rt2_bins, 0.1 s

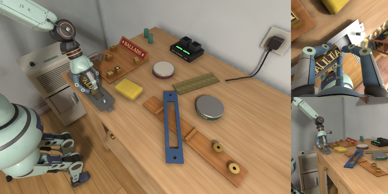R 361 -156 1029, 6 -44 -90, -79 -57 22, 32, tips 0 -28 146, 14 8 142, -23 14 146. Base. Camera 270 -696 1577, 36 52 -78, 82 -57 0

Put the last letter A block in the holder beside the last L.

0 135 129 136 128 128 135 196 128 129 128 131 130 129 128 128 128 128 128 128
